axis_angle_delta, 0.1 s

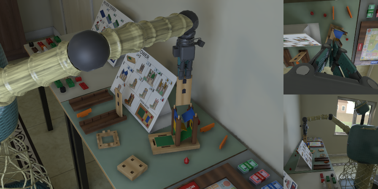R 852 -318 345, 1 0 -100, -23 -97 0, 4. Base. Camera 216 -1400 1140, 31 75 -58, 92 -39 -2

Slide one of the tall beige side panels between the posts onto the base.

position: 0.0 0.1 -0.4; gripper: 0.0
base: 0.0 0.0 0.0
